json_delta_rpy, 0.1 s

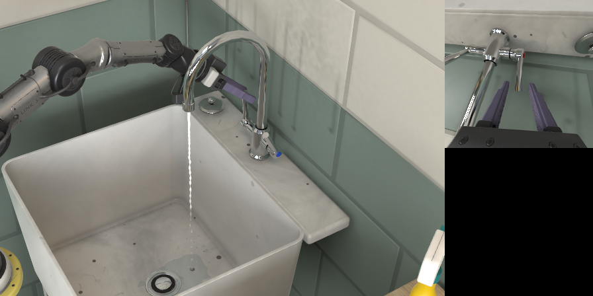R 581 -405 438, 41 -66 -63, 79 60 -11, 40. Camera -808 -676 1443, 75 18 -64, 24 -97 1

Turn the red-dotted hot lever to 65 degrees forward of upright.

{"arm": {"grip": 0.12}}
